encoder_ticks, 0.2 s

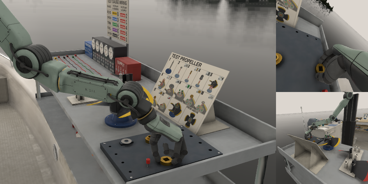R joints 41 34 49 10 -46 -16, 641 -435 921, 0 0 -100, 87 -49 0, 34, tips 19 26 148, 31 79 150, 8 80 150, -14 48 77. Torso joints 832. Base. Camera 149 -1184 1466, 43 84 -33, 89 -45 1
2519,2435,2600,2160,1521,1863,34,19,26,148,31,79,150,8,80,150,-14,48,77,832,0,0,2048

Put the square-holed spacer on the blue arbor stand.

2519,2429,2619,2159,1510,1865,19,21,46,145,30,72,148,8,71,147,-14,48,74,832,0,0,2048
